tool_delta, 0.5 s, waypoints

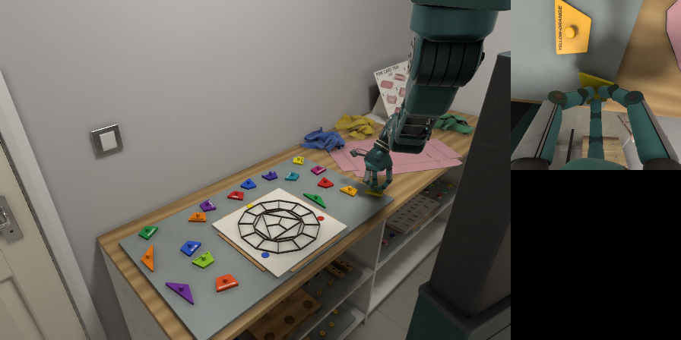R 419 730 1096, 8 100 4, 91 -9 40, 7, tips 0 -11 151, 11 6 152, -10 6 152. Base. Camera 785, -2 51 86, 100 4 0

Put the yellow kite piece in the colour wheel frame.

R507412457501497523493t500512494i484491491m515492491 B500500500
